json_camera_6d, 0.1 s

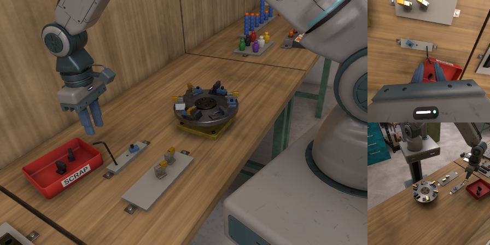R -223 9 733, 10 83 54, -35 54 -77, 27. Base. Camera 525, -10 -83 -55
{"arm": {"position": [-0.223, 0.009, 0.733], "rotation": [0.932, 0.110, -0.345, -0.347, 0.542, -0.765], "gripper": 0.027}, "base": [0.000, 0.000, 0.000]}

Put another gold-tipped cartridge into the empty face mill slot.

{"arm": {"position": [-0.166, 0.015, 0.711], "rotation": [0.994, -0.108, -0.027, 0.037, 0.545, -0.838], "gripper": 0.027}, "base": [0.000, 0.000, 0.000]}
